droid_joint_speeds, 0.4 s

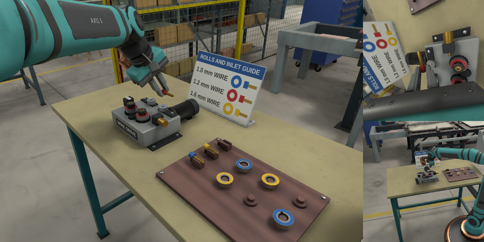R joints -48 -9 109 -20 59 -44, 499 390 132, 46 7 -88, -87 -14 -47, 14. Camera 174 -250 443, 45 74 -51, 85 -53 -2

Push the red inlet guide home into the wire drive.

[-0.37, 0.20, -0.19, -0.12, 0.13, 0.39, 1.00]
